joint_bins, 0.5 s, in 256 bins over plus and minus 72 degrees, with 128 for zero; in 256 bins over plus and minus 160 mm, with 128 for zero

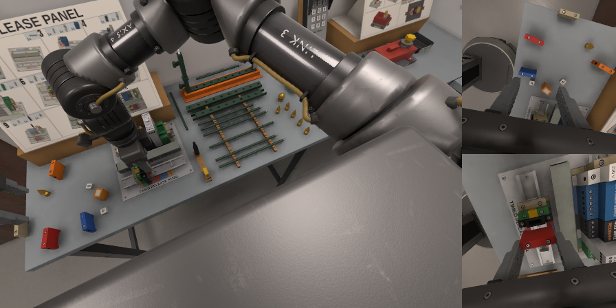R joints 101 -14 -113 87 -65 12 -78, 451 78 880, 0 0 -100, 100 -1 0, 49. L joints 120 49 -119 133 -74 11 81, 400 321 974, -1 0 -100, 100 0 -1, 57. Torso joints 711. Base. Camera 109 -28 1389, 43 -21 -88, -44 -90 0

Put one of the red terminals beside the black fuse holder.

124 127 125 125 130 125 127 83 128 128 128 128 128 128 128 132 128 128 128 128
